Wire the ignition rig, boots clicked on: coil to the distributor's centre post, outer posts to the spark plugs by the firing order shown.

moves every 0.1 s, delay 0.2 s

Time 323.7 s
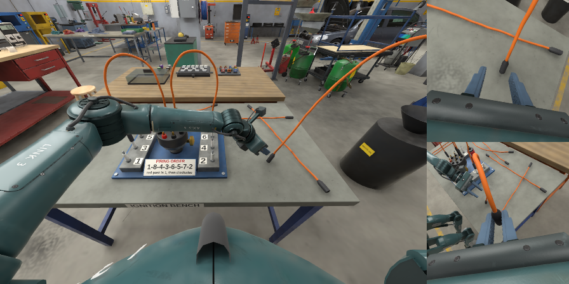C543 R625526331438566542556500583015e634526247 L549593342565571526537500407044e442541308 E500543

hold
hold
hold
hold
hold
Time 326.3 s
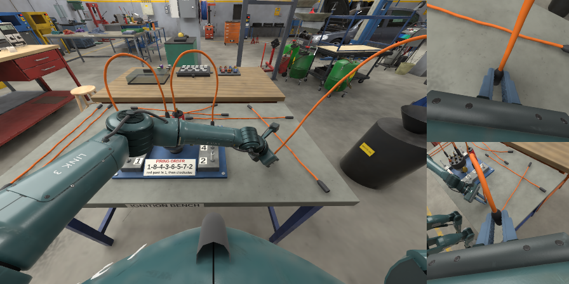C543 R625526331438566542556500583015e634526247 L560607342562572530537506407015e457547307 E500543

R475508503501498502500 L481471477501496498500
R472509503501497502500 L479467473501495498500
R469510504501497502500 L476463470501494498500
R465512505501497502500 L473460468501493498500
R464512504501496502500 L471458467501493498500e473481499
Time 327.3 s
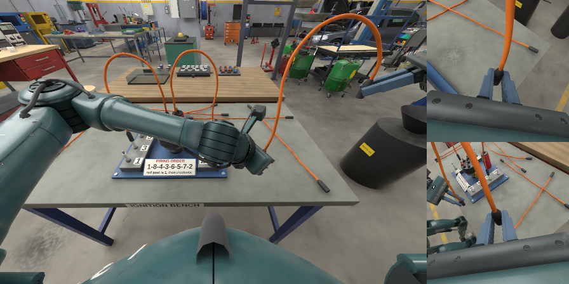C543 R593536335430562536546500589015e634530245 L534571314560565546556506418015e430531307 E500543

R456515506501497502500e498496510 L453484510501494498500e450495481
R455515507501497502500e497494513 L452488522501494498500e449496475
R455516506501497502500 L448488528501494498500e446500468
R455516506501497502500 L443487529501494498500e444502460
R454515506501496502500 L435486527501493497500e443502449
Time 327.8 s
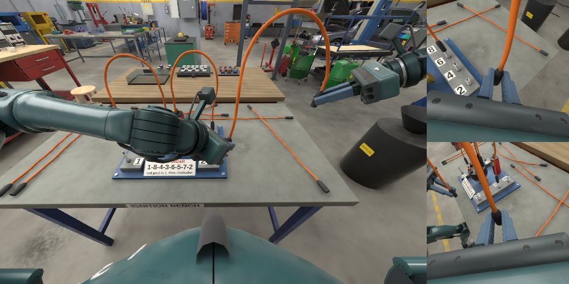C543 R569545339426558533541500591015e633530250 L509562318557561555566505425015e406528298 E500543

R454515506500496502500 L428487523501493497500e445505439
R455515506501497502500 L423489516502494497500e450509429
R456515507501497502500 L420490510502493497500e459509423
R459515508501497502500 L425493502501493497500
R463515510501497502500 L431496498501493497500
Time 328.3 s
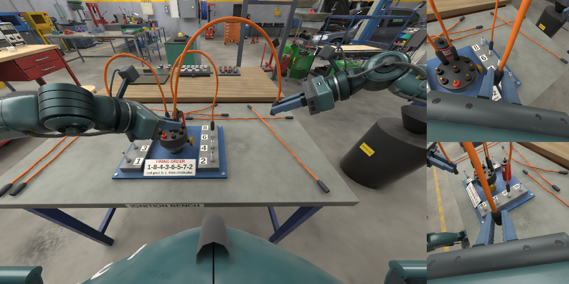C543 R544553342422555529535500594015e629528263 L471556329553556563575504434015e376530268 E500543

R468514511501496502500 L444500499502492498500
R473513512501496502500 L458502503502492498500
R476514513501497503500 L475505511502493498500
R477515512501497503500 L490507520501494498500
R477517510 L500507531501495498500
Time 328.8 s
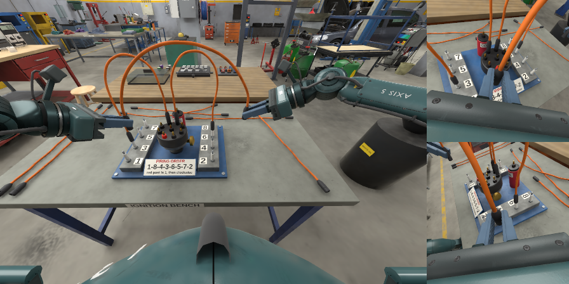C543 R525561348418552524528500596015e620530277 L440554330547552572584501445015e366536235 E500543

R475518508501499501500 L506508539501496499500
R473518506e482502518 L513509541
R472518505500499500500e481502518 L518510540e512495545
R474516506 L517510534
R477515505 L515509527
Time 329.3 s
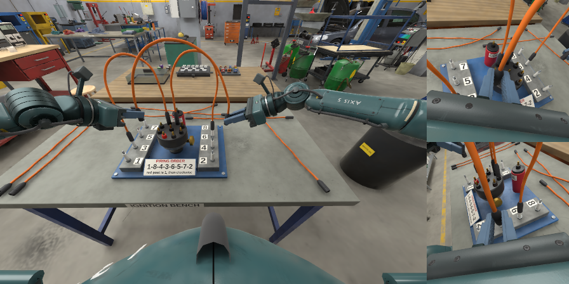C543 R511570353416550522525499597015e612534288 L443559349543550575587500451015e369535249 E500543

R481512505500501500500 L512509520
R485509505 L509506515
R492505503 L504503508
hold
hold
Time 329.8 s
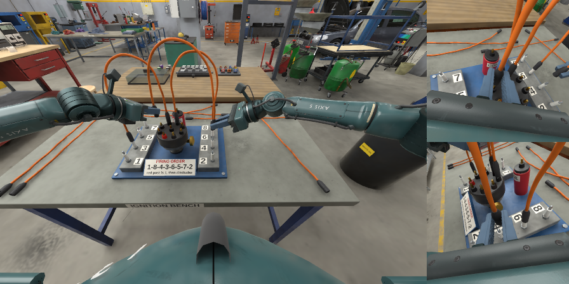C543 R500578355416550521525500597015e603537295 L449563361543549576587500451015e374535265 E500543

hold
hold
hold
R500503498499500498500 L502503500
R500507495499500496500 L503506500
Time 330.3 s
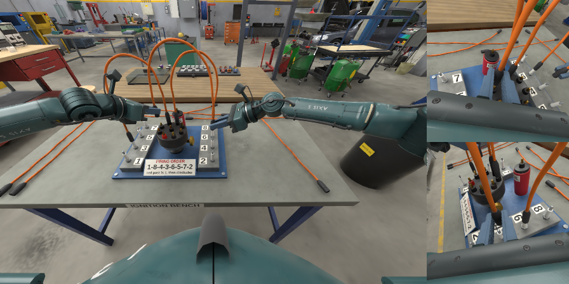C543 R500578355416550522525500597015e602537295 L449563361543549576587500451015e374535265 E500543

R500511494499500495500 L503509501
R500513495499500496500 L503510500500500499500
R500512497499500497500 L501511500
R500510499 L500509500
R500506500 L500505500
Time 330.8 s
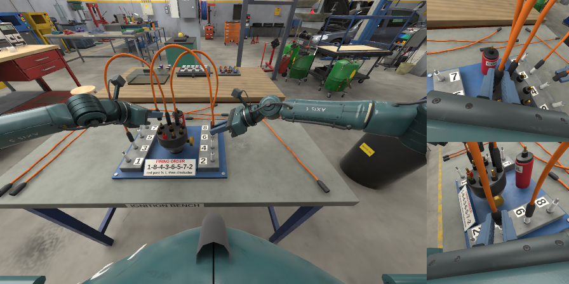C543 R500583353419555521525500597015e601535296 L450568362543549576587499451015e375537266 E500543

hold
hold
hold
R500503500 L500502500
R500505500 L499505500
R500506501 L499506500
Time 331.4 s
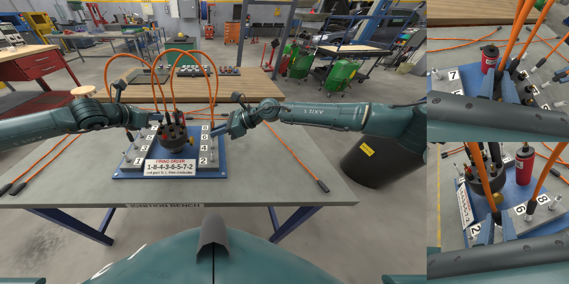C543 R500585353420556521525500597015e601536296 L450569362543549576587499451015e375538266 E500543

R500507501 L500507500
R500512500 L501513500500500501500
R500518501499500498500 L501520500498500502500
R500522501498500497500 L501525501496500502500e503501506
R500525501498500496500 L501529501494500502500e504502507
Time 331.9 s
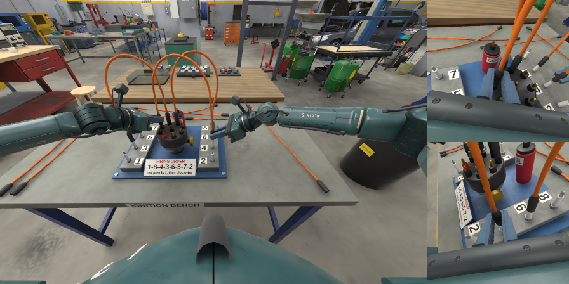C543 R500588353420556521525499597015e601538297 L450572362543548577587500451015e375539267 E500543

R500527502498500495500 L501531501
R500527502 L501529501493500501500
R500524502
hold
hold
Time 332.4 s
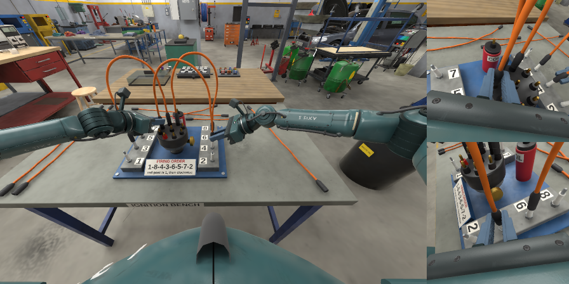C542 R500591355420556521525499597015e599540299 L450574364542547577587501451015e375540269 E500543

R500527502497500495500 L502531501492501503500
hold
R500520502498500497500 L501524501493500502500
R501511502498500498500 L501514501495500501500
R501503501498499499500 L501505501497500500500
R501496501499500500500 L501498501498500500500
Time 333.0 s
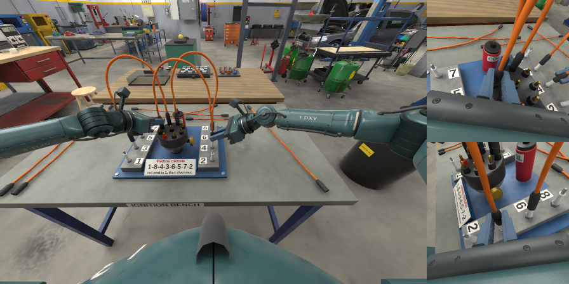C542 R500590354420556521525499597015e600539298 L450574363543548577587501451015e375540268 E500543

R501495501500500501500 L501496501
R501494501
hold
hold
R501494501500500501510 L501496500501501499510
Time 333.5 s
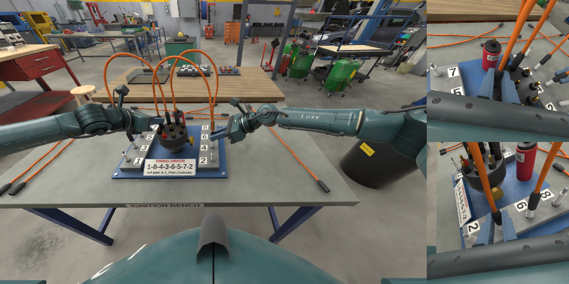C543 R500590353420556520524500597015e601539296 L450574362542550576587499451015e375539266 E500543

R501494501500500501509 L501496500502501499509
R502499499500500500500 L500499500501500500500
hold
R501502499 L499501499
R507497498 L496496493
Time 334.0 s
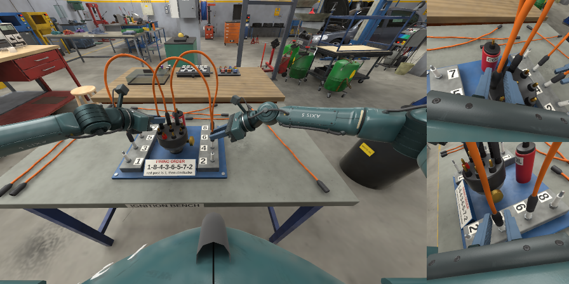C543 R500588353419556520524500597024e601539296 L450573362543549576587500451024e375539267 E500543

R514492497500500500516 L493492486500500500516
R522486495 L488489479
R528483494 L484487473
R535481490499501498500e525486478 L481486466
R539480486497503496500e525479475 L480486461
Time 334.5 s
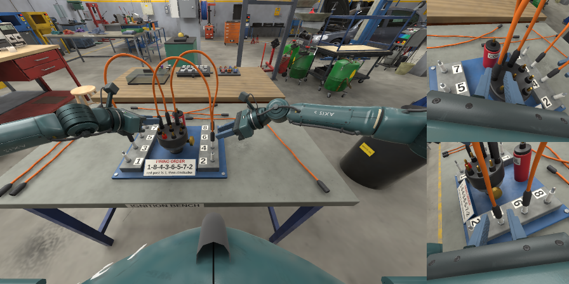C543 R506585352420556520525500597034e606537293 L447570356543549576587500451024e372538260 E500543

R542483479493505493500 L486489463
R543487472490507491500 L494493469499501500500
R542491466488509488500 L506498481499502500500
R541495459485511485500 L519505491498502500500
R540498456483512483500 L536512500497502501500e505497534
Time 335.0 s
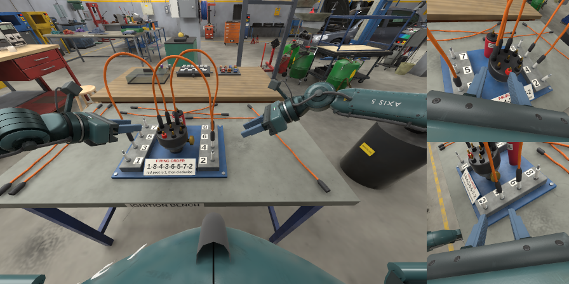C543 R530573341428567521534507594040e619526278 L439563336543549576587500450040e367537239 E500543

R541499455482513482500 L551516505498503502500e510497553
R541499456482513482500 L561518504498503502500e519500564
R540501460483513482500 L565520499498503502500e527505566
R539503469483513482500 L565519493498503502500e535510564
R539506479482513482500 L563517488498502501500e541513559
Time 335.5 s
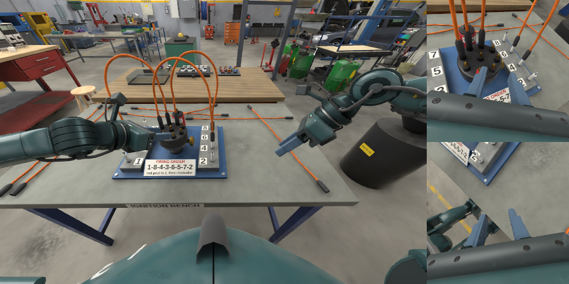C543 R549573319453587512556520580040e628520260 L461570337545553572585500447040e372537259 E500543

R539510490482513482500 L555514485498502501500e539513548
R537513500482513482500e493497516 L542511486499502501500e535510534
R536516508482514482500 L530508488
R535517512483513483500 L519506492499501500500
R535517513483513483500 L510503495
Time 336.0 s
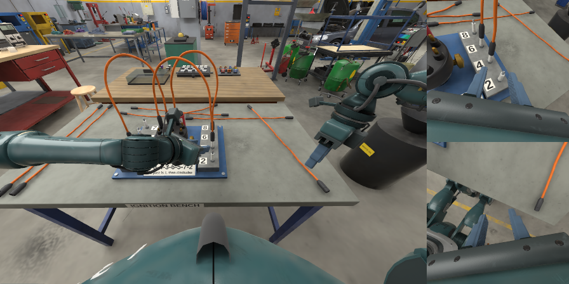C543 R572577310486598486582519553040e628518259 L493578330547556568582500443040e391543288 E500543

R533518513484512484500 L504501498
R529521513487511486500
R525524511489508489500
R520526509492506491500e489513520
R515526507495504494500e493516515
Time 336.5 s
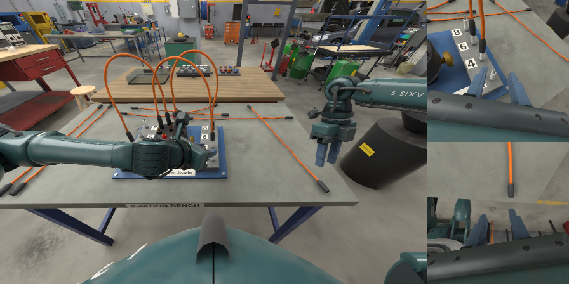C543 R590588317507591459596506529040e620517274 L497580329547557567582500443040e396545292 E500543

R510525505498502497500
R506522503
R503513501
R501505500500500500500
hold
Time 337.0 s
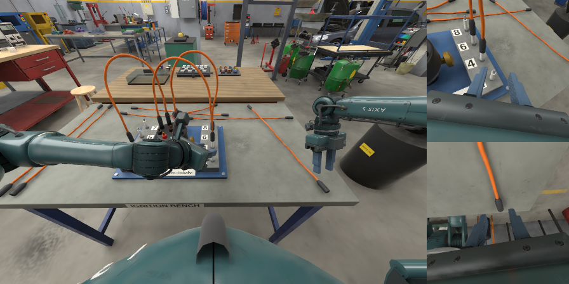C543 R596601319512587452597500524040e616524281 L497580329547557567582500443040e396545292 E500543

hold
R501505497500500500492
R502510493
R503515490500501500500e506509495
R504517489e509515492
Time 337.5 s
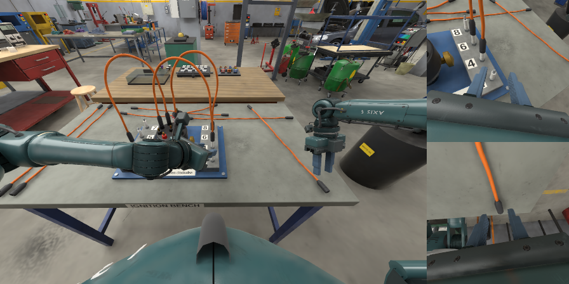C543 R597603319512587452597500524033e616525281 L497580329548557567582500443040e396545292 E500543

R504517490e507511493
R503516491e504507496
R501514492e504508496
R501511494e504509496
R501506497e502505498
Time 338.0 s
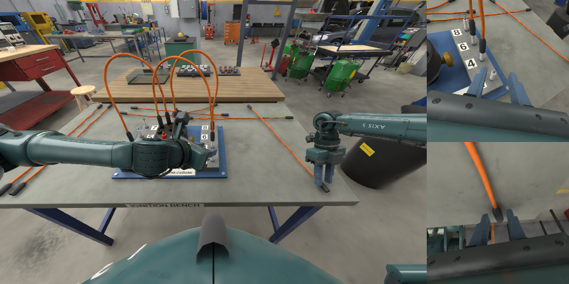C543 R599611313512587451597500523032e620530278 L497579329548557567582500443040e396545292 E500543

hold
hold
R500501500500500500468
hold
hold
hold
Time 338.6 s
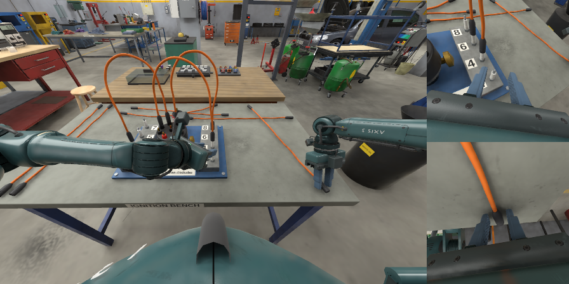C543 R599613312512587451597500523031e620532278 L497580329548557567582500443040e396545292 E500543

R499501499
hold
hold
hold
R500491500501500500500
R499479501502500501500
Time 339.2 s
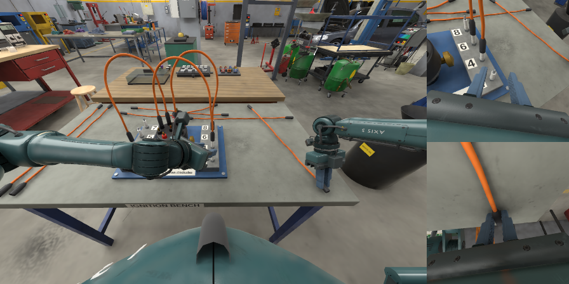C543 R599613312512587452597500523015e620532278 L497580329548557567582500443040e396545292 E500543

R499469505505500501500
R498464510507500502500
R497458515511500503500
R495452520515500504500
R494449524519499505500e507484483
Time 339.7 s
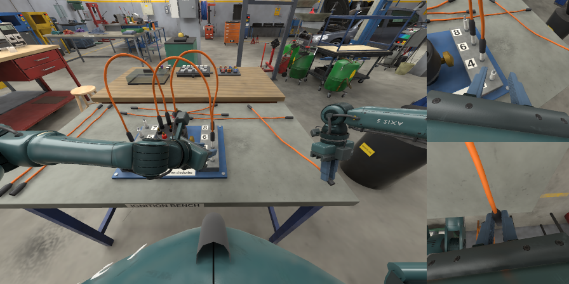C543 R598604314511589456597500523015e623528273 L497580329548557567582500443040e396545292 E500543

R493449527521499505500e505485485
R493448529522499506500e504488487
R493447529522500506500e503490489
R493446528521500506500e502491491
R493446527521499505500e501491492
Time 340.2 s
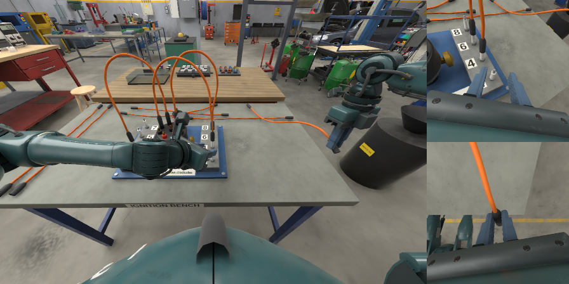C543 R595574328501600492597501524015e627521264 L497580329548557567582500443040e396545292 E500543

R494445527521499505500e499489495
R494445525520500505500
R494444525519500505500
R494444524518499505500
R494443524519499505500
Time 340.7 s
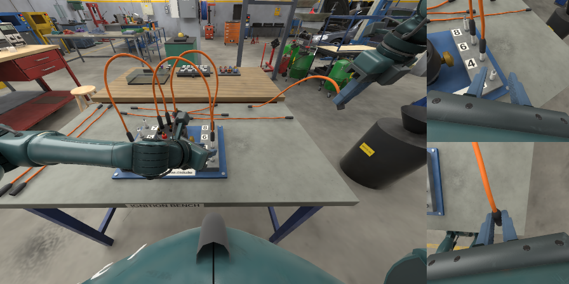C543 R592547341492596527597501526015e626515261 L497580329548557567582500443040e396545292 E500543

R494443523519500505500
R494447521517500504500e493486502
R494451520516499504500e493486502
R495459516514499504500
R497467513511500503500
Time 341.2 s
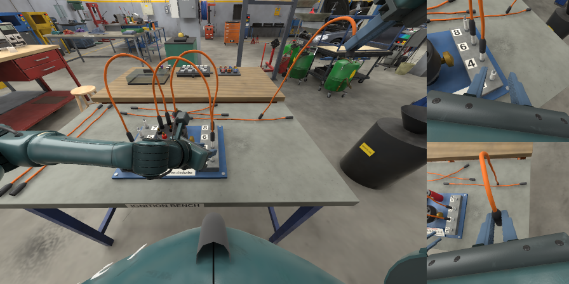C543 R588513356483578560596500527015e623508263 L497580329547557567582500443040e396545292 E500543

R499481508506500501500
hold
R500500500501500500500
hold
hold
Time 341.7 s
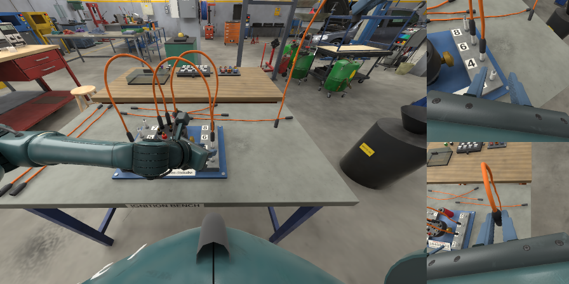C543 R587498361480567571596500528015e620505265 L497580329548557567582500443040e396545292 E500543

hold
R499500496500497501500 L506501501499502501500
R498500493500494501500 L513501501498504502500
R498501490500491500500 L517501498498505502500
R497502489500489500500 L518501495498505502500
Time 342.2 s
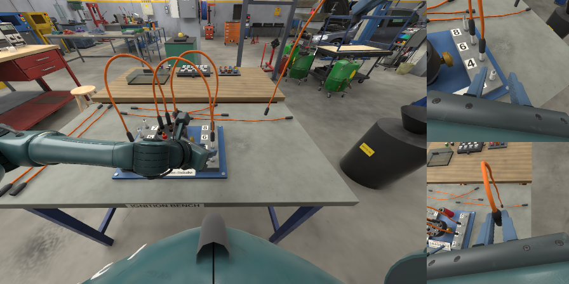C543 R587499361478567571596500529015e621505264 L498580329548557566581500442040e397545292 E500543

R496501487501488500500 L520501495497506503500e518491512
R495501485501487500500 L523502495497507504500
R495502481500484500500 L524502496497507504500
R494502478500481500500 L524502496496507503500
R495504478500480500500 L523502497496507503500
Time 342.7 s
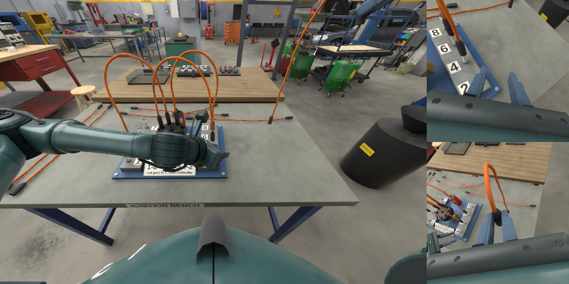C543 R585499354465566566588500548015e624509262 L509581327552563558574501433040e406541298 E500543

R495508478500480500500 L523503497497506503504
R495510479500481500500 L521504498498505502500e521494508
R496513480500483500500 L519505499498504502500e518495507
R500514482500485500500e505507494 L516507501498503501500
R503515485500486500500 L515508504499502501500
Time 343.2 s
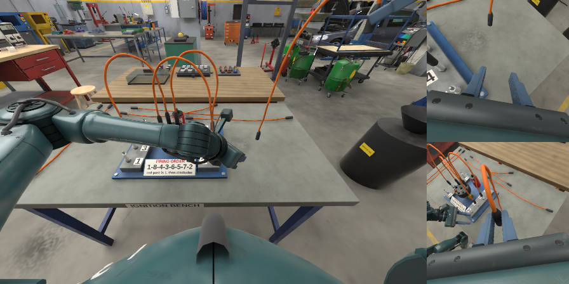C543 R582502343445567551568499574015e627514259 L520582325554569548566500425044e418539304 E500543

R507515488500488501500 L513509505
R511517492499491501500 L512511505500501500500
R516517495500493500500 L511512506
R519518498500495500500 L511511506
R521518501 L510510506
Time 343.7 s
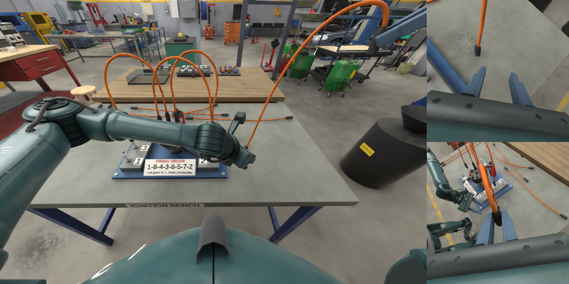C543 R584511335433566534545500589015e630519256 L530587327555571544563500422044e425540306 E500543

R523518504 L509509505
R524516505 L508508504
R525513505 L506506503
R523510505 L503503502
R521508504 L501501501
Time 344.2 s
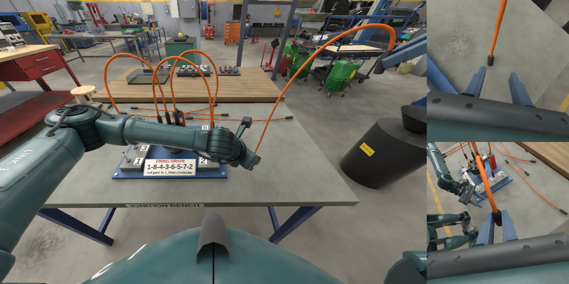C543 R596521335432567531541500591015e631523254 L535592330555571544563500422044e431544307 E500543

R518506503
R517505503
R515504503
R511503503
R506502501
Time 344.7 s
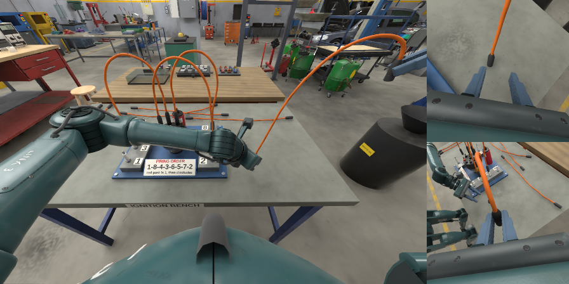C543 R607525337432567531541500591015e631524256 L536593331555571544563500422044e432545307 E500543

hold
hold
hold
L503505506500500501494
L506511513500500502500
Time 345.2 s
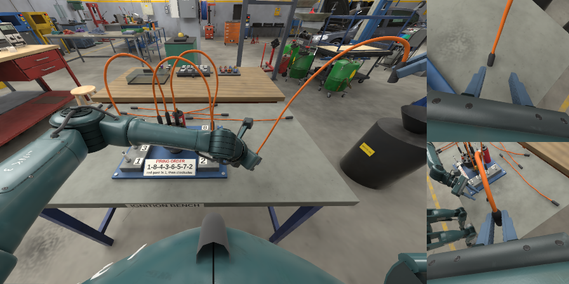C543 R611526338432567531541500591015e631524256 L536593331555571544563500422044e432545307 E500543

L508516517500500502500
L509518518501500503500
L511519517
L512519514e517506500
L510515511e515505500
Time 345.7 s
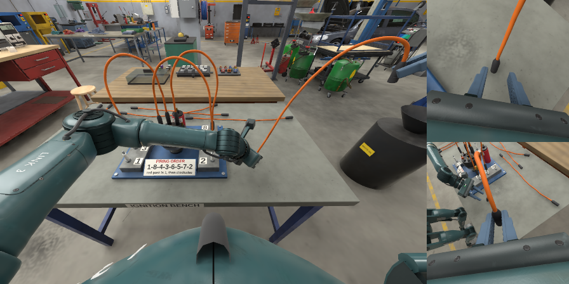C543 R610526338432567531541500591015e631524256 L539599338552573545563502422038e437547307 E500543

L508511507
L504507504
R500499500
hold
L500499499500500500462
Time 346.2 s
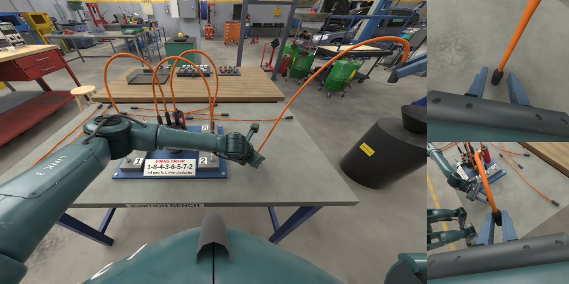C543 R610526338432567531541500591015e631524256 L544607343552573545563503422038e443550307 E500543

hold
hold
hold
hold
hold
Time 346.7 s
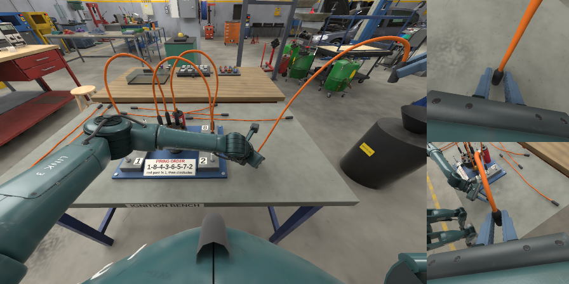C543 R610526338432567531541500591015e631524256 L544607343552573545563503422019e443550307 E500543

hold
hold
R492503501501499501500 L494490492500499500500
R484506502 L488479482501498499500
R479508501500499502500 L483470476502498498500
R476509502500498502500e502502495 L480466472502498498500
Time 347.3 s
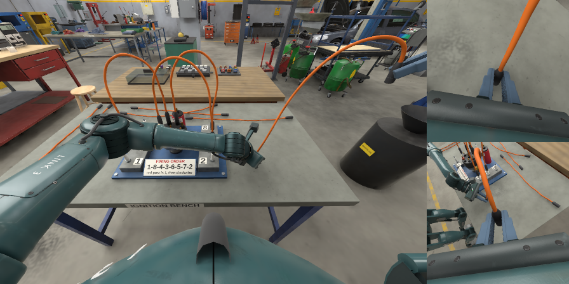C543 R608527338432566531540500591015e631524256 L542604340551573545564503423015e442550307 E500543

R472511503501498502500 L478461469501497498500
R469512503501498502500 L476459466501497498500
R469513502501498503500 L474458466502497498500e478479497
R469512503 L472459468502497498500e477477496
R468512503501499502500 L469463476502497498500e472478493
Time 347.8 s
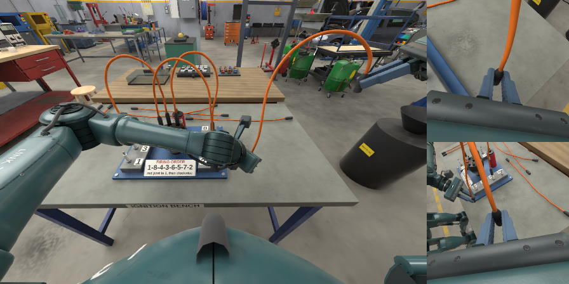C543 R593534340428564529537500593015e632527254 L530584324552569550567503426015e429543307 E500543

R466513503501498502500 L466468486502497498500
R466514503500498502500 L463473501501497498500
R466513504500498502500 L460478515501497498500
R465514504501498502500e497498508 L451482525502497498500
R464514503501499502500 L442486528502497498500
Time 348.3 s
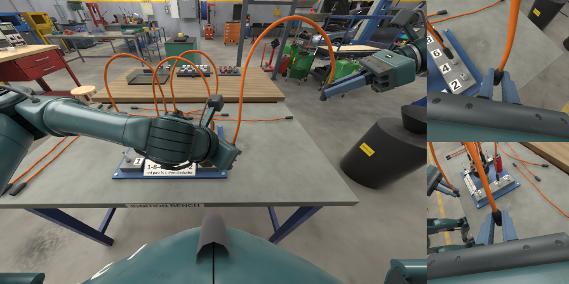C543 R577539341426561528535500594015e632529256 L514567316552565556571503430015e413532302 E500543

R464513503501499502500 L434487526501498497500e439500445
R465514503500499502500 L430488520501498497500e443501436
R465515504500498502500 L426489513502497498500e450505429
R465514504501498502500 L426491506502497498500e461506426
R464514504 L427492498502497498500
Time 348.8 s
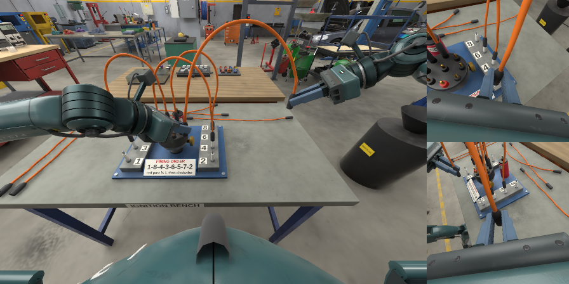C543 R556548343422557526532500595015e630528261 L478558329552560560575502434015e381532276 E500543

R465514503501499502500 L433493493502497498500
R467513506 L443496491502498498500
R468513512500499502500 L453498492502498498500
R472512521500498502500 L467500499502497499500
R476511530501498502500 L480501507502497499500
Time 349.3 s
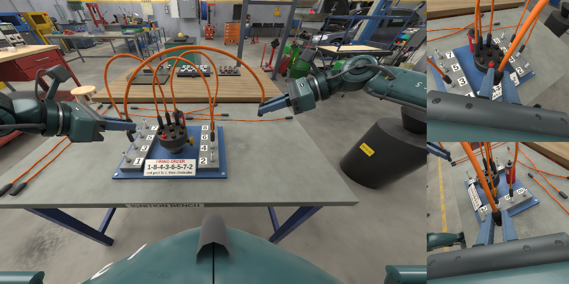C543 R536556346420555525529500596015e625529271 L442555326552556565578501437015e366536237 E500543

R481509541501499502500e472505534 L495504516501498498500
R484508548501499502500e467506535 L505506523501498498500
R486509553501499502500e461510536 L512507528502497498500
R485511553501499502500e455511535 L517508530
R480514546e453512531 L518508528501498499500
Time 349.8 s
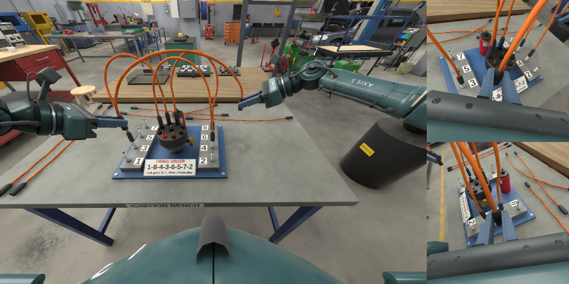C543 R525561367417552522526500597015e611532288 L437556333550552569581500441015e366536233 E500543

R475517536501500501500 L516508525501498499500
R471519526 L514508522
R469520518 L512509520
R470519512 L510507517
R473517508 L508505513e504499515
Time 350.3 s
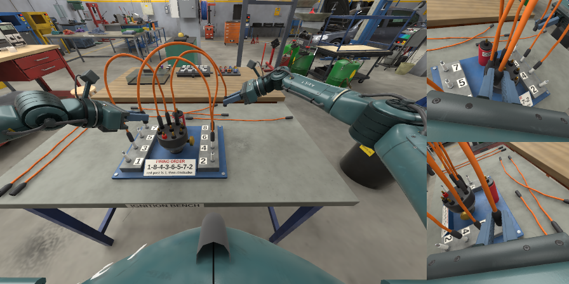C543 R514569386416550521524500597015e586539304 L445560346549550571582500443015e369537251 E500543

R479513506 L506504510e503499511
R484509505 L504504508501500500500e503500508
R491505503 L502502504e501500504
L501500501
hold
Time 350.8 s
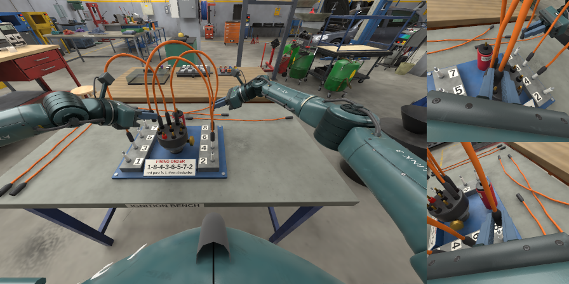C543 R500578390416550521524499597015e570544307 L449564354549549572582500443015e372537259 E500543

hold
hold
hold
R500501499
R501504497 L502503499499500500500
R502507495499500500500 L503507498498500499500
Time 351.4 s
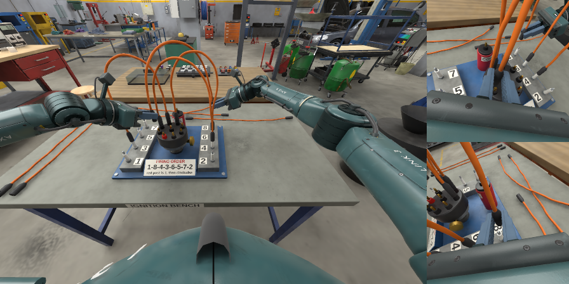C543 R499578390416550522524499597015e569544308 L449564354549549572582500443015e372537259 E500543

R502509494 L504510498
R501511494 L503511498499500500500
R501512496 L502511499499500500500
R500511499 L500510499
R500507500 L499506500
